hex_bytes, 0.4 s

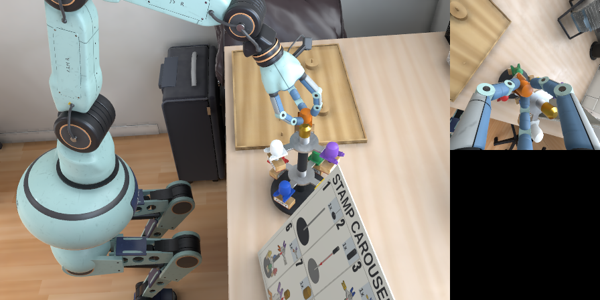R 121 700 729, 47 86 -18, 12 -26 -96, 23, tips 0 -18 147, 16 9 146, -18 10 146. Base. Camera 1644, -5 74 67, 100 7 0

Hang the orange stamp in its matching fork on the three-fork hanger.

800800800800800800CD280078682087A845829770857836800800800
